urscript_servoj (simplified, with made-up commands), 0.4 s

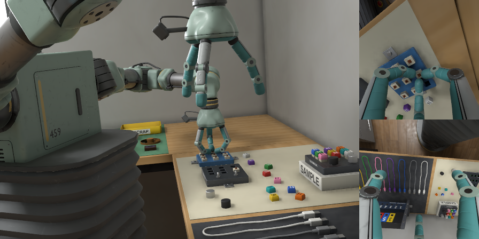R joints 116 15 -86 89 -108 124 124, 452 -18 286, 0 0 -100, 0 100 0, 142, tips 0 -82 147, 71 41 147, -71 41 147. L joints 111 103 -116 122 -131 107 101, 269 512 19, 0 0 -100, -42 91 0, 13, tips 0 14 133, 14 -8 133, -13 -7 134. Torso joints 279. Base. Camera 662 -716 374, -37 91 -18, 93 36 -9
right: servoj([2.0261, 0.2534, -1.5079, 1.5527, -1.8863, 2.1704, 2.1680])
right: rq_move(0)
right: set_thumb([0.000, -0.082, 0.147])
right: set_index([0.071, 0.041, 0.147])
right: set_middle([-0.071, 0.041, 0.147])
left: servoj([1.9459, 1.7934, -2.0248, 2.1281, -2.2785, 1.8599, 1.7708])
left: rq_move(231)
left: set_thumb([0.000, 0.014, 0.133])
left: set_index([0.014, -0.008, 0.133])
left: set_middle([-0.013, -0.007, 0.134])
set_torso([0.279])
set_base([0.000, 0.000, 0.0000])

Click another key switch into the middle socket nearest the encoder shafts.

left: servoj([1.9499, 1.7705, -1.9735, 2.1558, -2.2745, 1.9258, 1.7826])
left: rq_move(255)
left: set_thumb([0.000, -0.002, 0.120])
left: set_index([-0.009, 0.005, 0.111])
left: set_middle([0.011, 0.007, 0.111])
set_base([0.000, 0.000, 0.0001])
